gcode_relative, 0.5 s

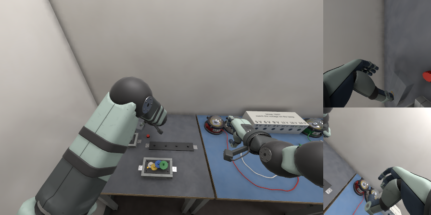R 468 -136 257, 36 8 -93, 91 17 37, 30, tips 13 10 91, 13 68 91, 5 37 62, -8 34 55. L 584 265 89, 1 62 -79, -100 0 -1, 69, tips 13 1 105, 18 -80 105, 3 -80 105, -10 -81 102. Base. Camera 135 23 628, 72 21 -66, 28 -96 0

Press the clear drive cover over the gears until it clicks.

T1 G91 G1 X0.4 Y0.8 Z-0.4 A0.0 B0.0 C0.0 S29.7
T2 G91 G1 X-4.7 Y11.6 Z-43.9 A0.3 B0.2 C-0.6 S68.9
